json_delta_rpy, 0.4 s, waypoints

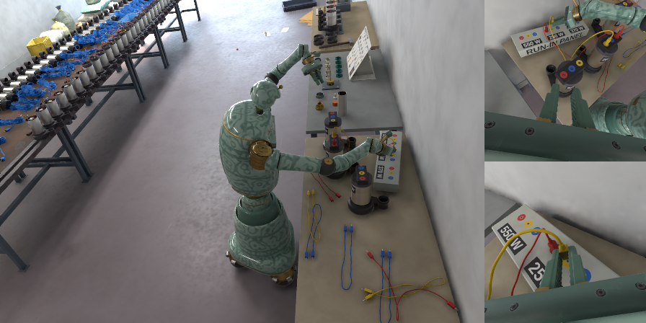R 779 -5 107, 66 47 -58, 58 -81 0, 12. L 450 338 387, 37 -59 -72, -84 -54 1, 19. Base. Camera 232 -1660 1428, -13 78 -61, 99 3 -17

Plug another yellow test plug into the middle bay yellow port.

{"right": {"position": {"x": 0.4, "y": 2.9, "z": -14.8}, "grip": 0.00}, "left": {"position": {"x": -0.2, "y": -0.1, "z": 0.1}}, "base": {"forward": 0.1, "left": 0.0, "turn_left": 0.0}}
